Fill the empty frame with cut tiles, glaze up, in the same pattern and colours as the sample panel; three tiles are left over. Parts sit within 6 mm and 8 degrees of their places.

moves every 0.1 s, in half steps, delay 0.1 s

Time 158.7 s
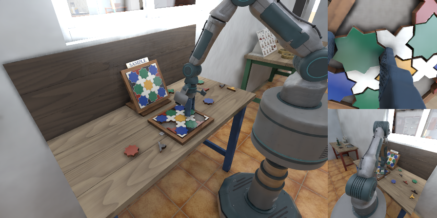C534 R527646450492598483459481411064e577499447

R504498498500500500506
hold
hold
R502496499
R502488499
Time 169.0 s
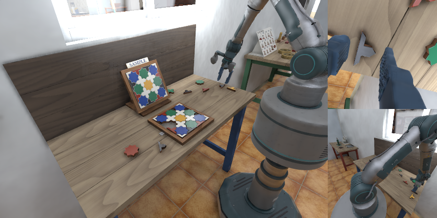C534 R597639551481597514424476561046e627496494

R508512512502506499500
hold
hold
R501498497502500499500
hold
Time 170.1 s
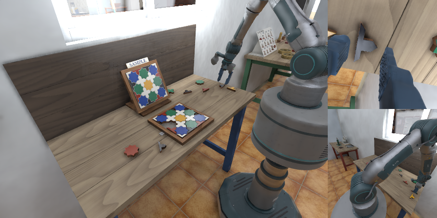C534 R598643553482597516426476563046e626499496

R501530497
R501526497
R501518497
R501510497
R501504497
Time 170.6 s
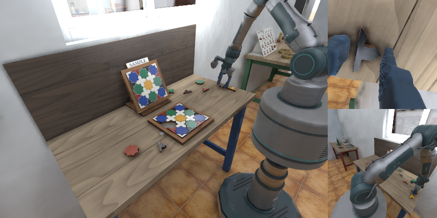C534 R598649553481597516426476563046e625503500

hold
hold
R501498497500500500477
hold
hold
hold
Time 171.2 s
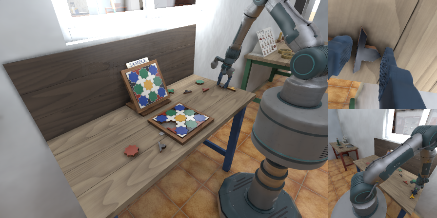C534 R598649553481597516426476563033e625503500

R499496498
R501488497
R500476496500498500500
R497460488500496500500
R488448479500492500500
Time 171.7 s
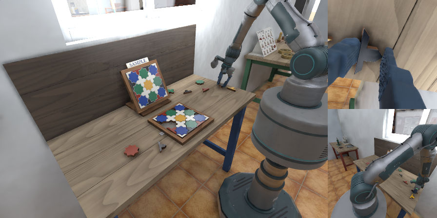C534 R598646553481597516425476562033e626500497

R475448457500482500500
R462456434500474500500
R450470418500468500500
R444484409498464501500
R442494406498460501500
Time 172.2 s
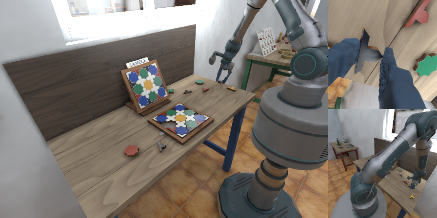C534 R589636538479597512414476545033e622490486

R444496405498460501500
R443496403498460501500
R443498403498462501500
R444498405498462501500
R444498405498460501500
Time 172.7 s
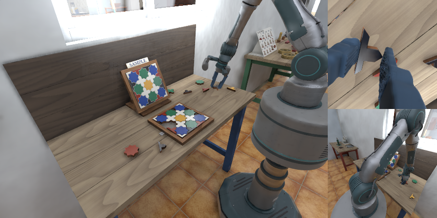C534 R574636513477597504404476512033e612487476

R444498405499460503500
R444498405499462503500
R444496405498462501500
R444496405498460501500
R442498406498460501500
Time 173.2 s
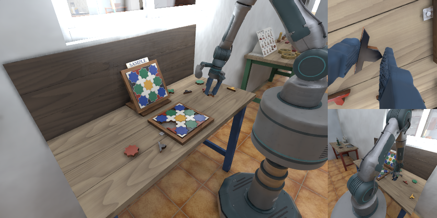C534 R559636488477597495405476478033e602486464

R442498406498462501500
R445498407498462501500
R446498409498462501500
R448504414496464502500
R455508424496470502500
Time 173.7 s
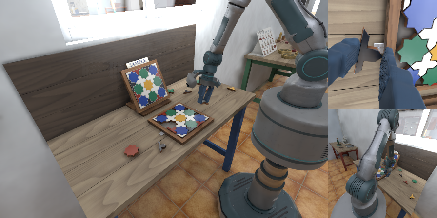C534 R544636464480597487419477447033e592488452

R465514441499476503500
R476514458499482503500
R486514476498490501500
R494508487498496501500
R497502495500498500500
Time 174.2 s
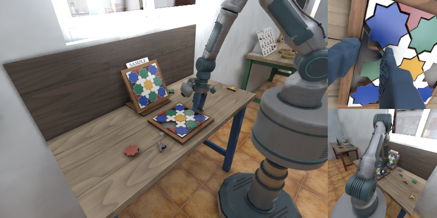C534 R537640452482597483429476434033e585491448

hold
hold
hold
R506504499
R511510499500502500500
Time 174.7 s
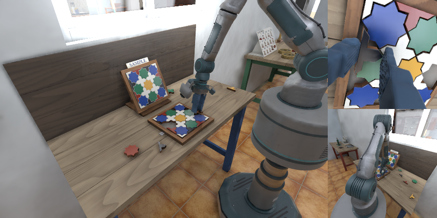C534 R536641451483597483429476433033e585492448

R509514500
R504514500
R502512499501500502500
R502510499
R502506499
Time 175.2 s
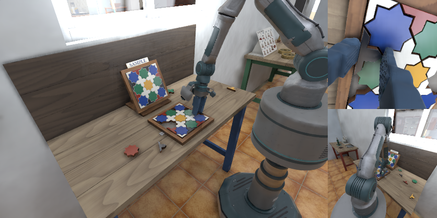C534 R537645451482597483429476434033e583494449

R501502497
R501500497
R502498499500500500510
R502498499500500500507
hold
